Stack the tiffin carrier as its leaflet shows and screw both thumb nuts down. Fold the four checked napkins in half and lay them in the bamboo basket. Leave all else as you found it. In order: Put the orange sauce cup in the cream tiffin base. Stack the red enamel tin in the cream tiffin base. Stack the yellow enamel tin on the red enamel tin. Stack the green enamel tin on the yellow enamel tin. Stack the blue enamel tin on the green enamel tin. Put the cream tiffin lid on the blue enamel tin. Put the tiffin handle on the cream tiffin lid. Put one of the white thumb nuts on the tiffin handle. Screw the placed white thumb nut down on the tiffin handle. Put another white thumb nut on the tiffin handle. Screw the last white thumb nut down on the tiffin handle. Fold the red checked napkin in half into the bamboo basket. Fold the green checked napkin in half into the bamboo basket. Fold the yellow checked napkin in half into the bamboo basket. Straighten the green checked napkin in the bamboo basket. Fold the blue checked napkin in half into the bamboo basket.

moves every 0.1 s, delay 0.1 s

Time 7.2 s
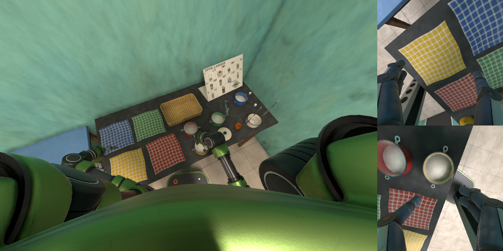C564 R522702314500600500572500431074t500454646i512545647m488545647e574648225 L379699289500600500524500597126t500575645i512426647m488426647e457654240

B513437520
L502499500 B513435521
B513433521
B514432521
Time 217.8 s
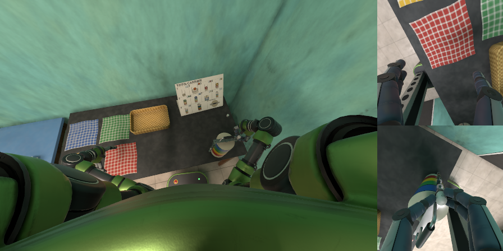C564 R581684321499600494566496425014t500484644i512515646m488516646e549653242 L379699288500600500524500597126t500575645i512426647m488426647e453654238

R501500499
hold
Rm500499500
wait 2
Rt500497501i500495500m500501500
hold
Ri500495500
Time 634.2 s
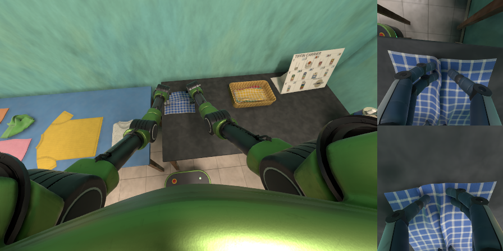C564 R508712410500600500511500401035t500472646i512519647m488528647e536627316 L459712404500600499489501599019t500524646i512484647m488491647e453629305

Rt500501500i500494500 Lm500504500
Lt500494498i500505498m500505498
Rt500504499i500497499m500498500 L500503499t500489497i500509497m500508496
Rt500509498i500494498m500494499 Lt500486495i500511496m500511495
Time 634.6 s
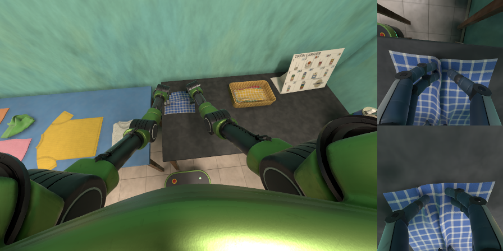C564 R508712410500600499511499401034t500471646i512517647m488527647e536627316 L459713404500600499489501599010t500519644i512488646m488494646e453629306

Rt500514496i500490496m500490498
R501503498t500514496i500488496m500490497 L500501499t500493498i500506498m500507498
R501502498t500509497i500487496m500492498 L500502498
Rt500506499i500489498m500495499
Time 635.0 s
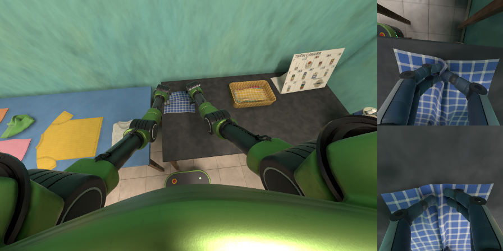C564 R508713410500600498510498401011t500486642i512509644m488517644e536627316 L460713404500600499489501599000t500511642i512496643m488499644e453629305

Ri500493499m500496500 L500504498t500495499i500503500m500507498
R500499499t500497504i500502503m500501502 L500499499
Rt500497504i500502503m500500502 Lt500495498
Rt500498503i500501503m500500502 Lt500494498i500503499m500508497
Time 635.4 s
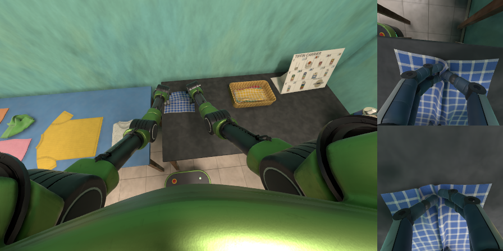C564 R508713410500600499511499401007t500488644i512506645m488516645e536627316 L460713404500600499489501599000t500511643i512497644m488500645e453629305

Rt500501502i500498502m500498501 Li500503499
Rt500502502i500497501m500497501
Rt500503501i500496500m500496500 Li500503499
Rt500505500i500500499m500495500 Lt500493497m500508497
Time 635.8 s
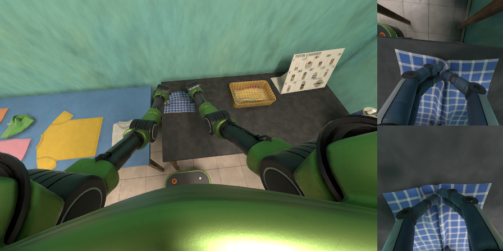C564 R508712410500600499511499401003t500489646i512504647m488514647e536627316 L460713404500600499489501599000t500511643i512498644m488500645e453629305

Rt500506500i500501500m500495500 Li500504499
Rt500501500m500495500
Rm500495500
Rm500495500 Lm500509496
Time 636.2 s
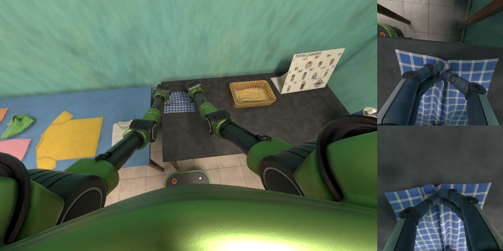C564 R508712410500600499511499401000t500491646i512505647m488508647e536627315 L460713403500600499489501599000t500511643i512498644m488500645e453629305

Rm500495500
Rm500494500
R501502497m500494500 L500499499t500492497
R501501497t500506498i500496499m500496498 L500497499
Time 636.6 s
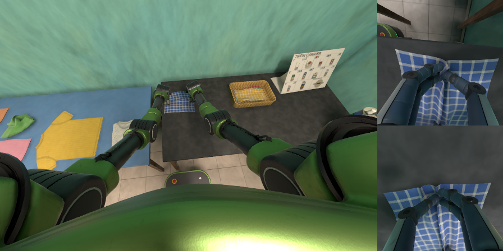C564 R508712410500600499511499401000t500490646i512505647m488504647e536627315 L460713403500600499489501599000t500511643i512498644m488500645e453629305

R501499497t500511495i500492497m500494496 L500493499
R500497497t500515493i500489495m500491494 L500490499501500500500i500504498
R500494498 L501486499
R500492498m500491496 L501483499
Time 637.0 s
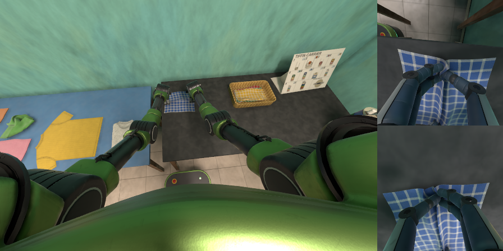C564 R508712409500600498511498401000t500493645i512503646m488503646e536628314 L460710403500600499489501599000t500511643i512498644m488500645e453630303

R500490499 L502480498501500500500
R501489498 L503478498
R501488498 L504477499502500500500
R501488498 L505477499
